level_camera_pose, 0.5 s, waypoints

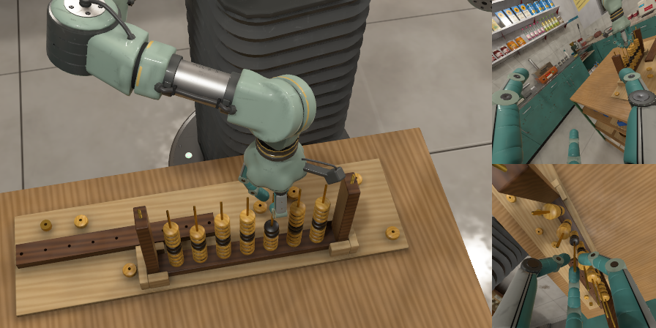R 45 996 561, 0 100 0, -76 0 -65, 14, tips 0 -15 146, 14 8 145, -12 7 145. L 510 873 779, -49 7 -87, -87 4 49, 142, tips 0 82 147, 71 -41 147, -71 -41 147. Camera 2013, 0 85 53, 100 0 0
R511749390500600500424500435014t500500500i500500500m500500500 L627718445451507413413504549142t500500500i500500500m500500500

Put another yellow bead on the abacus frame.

R511748390500600500424500435024t500494501i505502501m494503501
